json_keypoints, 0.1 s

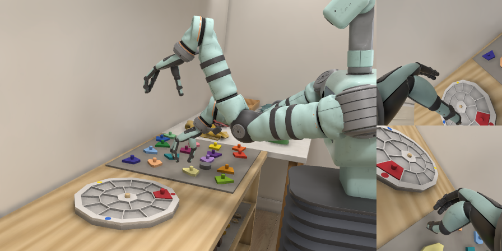R 529 -71 85, 1 0 -100, 97 23 1, 26, tips 13 20 105, 20 58 105, 5 59 106. L 575 53 327, 0 0 -100, -100 0 0, 81, tips 13 10 103, 18 -89 104, 3 -89 105. Base. Camera 278 1117 504, 19 -95 -24, -97 -22 8
{"right": {"points": [528.4, -71.2, 204.7, 506.7, -76.0, 84.5, 551.8, -65.2, 84.8], "thumb": [12.6, 19.5, 104.7], "index": [20.0, 58.3, 105.4], "middle": [5.0, 58.8, 105.8]}, "left": {"points": [575.1, 52.5, 446.8, 524.5, 52.6, 326.9, 625.1, 52.6, 326.7], "thumb": [12.7, 10.3, 103.3], "index": [17.8, -89.0, 104.3], "middle": [3.4, -89.5, 105.3]}, "base": [0.0, 0.0, 0.000]}

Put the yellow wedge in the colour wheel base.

{"right": {"points": [520.5, -134.4, 204.0, 497.7, -133.6, 84.0, 543.7, -136.0, 84.0], "thumb": [12.7, 18.9, 104.7], "index": [19.9, 57.8, 105.4]}, "left": {"points": [575.1, 52.2, 446.8, 524.5, 52.4, 326.9, 625.1, 52.5, 326.7]}}
